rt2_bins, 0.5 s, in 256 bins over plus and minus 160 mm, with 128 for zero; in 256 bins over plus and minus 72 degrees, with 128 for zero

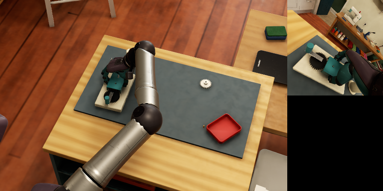R 656 94 52, -1 0 -100, -6 100 0, 54, tips 15 13 124, 23 82 125, 6 82 125, -10 40 64, -21 39 57. Base. Camera -435 -430 1555, 57 21 -80, 35 -94 0

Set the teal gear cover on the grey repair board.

0 128 127 147 128 127 126 152 128 128 128 128 127 128 128 127 128 128 128 125 128 129 126 128 128 128
